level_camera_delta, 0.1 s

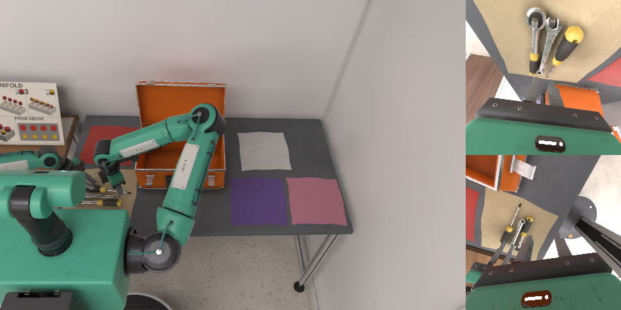R -359 1125 742, 0 100 0, 59 0 -81, 44. L -496 1225 821, 58 82 0, -1 1 100, 21. Base. Camera 1329, 6 77 64, 100 -8 0

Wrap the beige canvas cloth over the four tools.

R500500499500499500500 L499500499500501500500 B500500500
